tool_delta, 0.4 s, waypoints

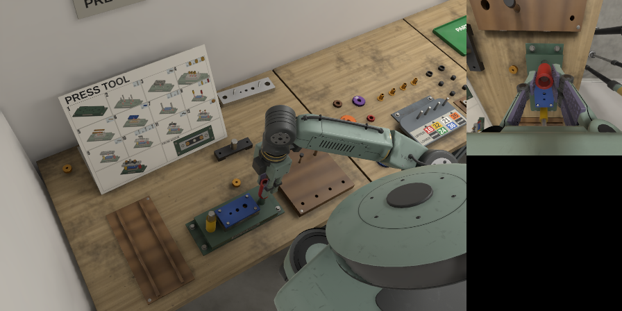R 147 952 575, 0 100 0, 52 0 -85, 27. Base. Camera 1931, 5 82 57, 100 -6 0

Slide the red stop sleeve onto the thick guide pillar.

R500500543500500500474 B500500500
